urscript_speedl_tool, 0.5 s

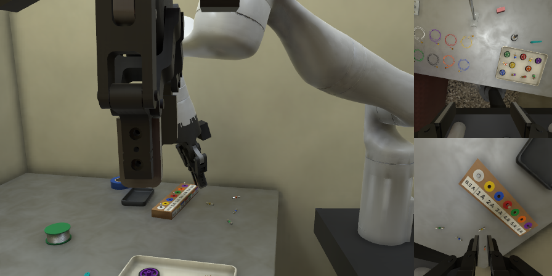R -21 292 834, 27 95 13, -42 0 91, 14. L -35 61 239, 0 100 0, 1 0 100, 85. Camera 368, 0 23 97, 100 0 0

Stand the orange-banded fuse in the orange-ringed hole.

speedl(in_tool([-0.106, 0.012, 0.095, 0.06, -1.05, 0.10]), a=5) # right
rq_move(213) # right
speedl(in_tool([0.000, 0.000, 0.000, 0.00, 0.00, 0.00]), a=5) # left
rq_move(0) # left
